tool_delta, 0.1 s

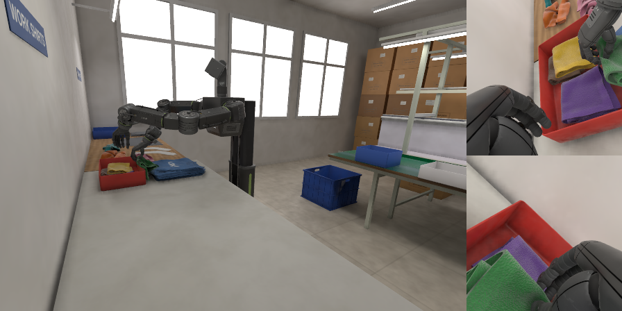R -585 383 1366, -7 100 -4, -86 -8 -50, 6, tips 11 34 103, 18 51 105, 4 53 106, -11 49 103, -23 48 92. L -556 251 1151, 4 100 -4, 79 -6 -61, 40, tips 13 -13 105, 18 -66 105, 3 -66 105, -11 -66 102, -23 -67 92. Base. Camera 514, 1 24 97, 100 -3 0

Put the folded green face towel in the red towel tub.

R500520512501500500494t504517493i499489496m500494498r500499499l500500500 L500500500500500500501t500500500i500500500m500500500r500500500l500501500 B500500500
